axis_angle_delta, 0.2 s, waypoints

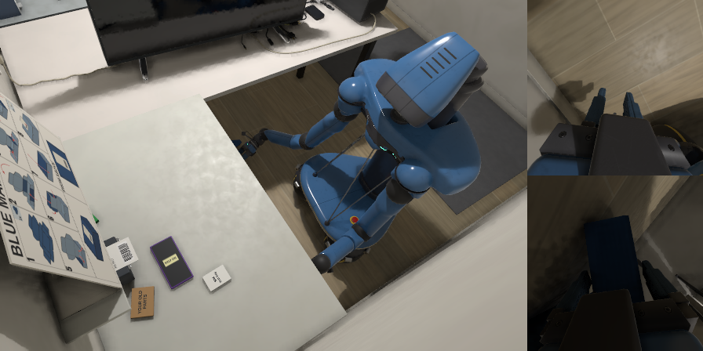R 461 -496 95, 88 24 -42, 9 76 64, 94. L 456 289 234, 18 -10 -98, -51 -86 -1, 34. Base. Camera 961 572 1877, -29 -44 -85, -91 39 11

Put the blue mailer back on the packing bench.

right position: -0.1 0.0 0.0; rotation: -0.61 0.75 -0.25 0.1; gripper: 6.3
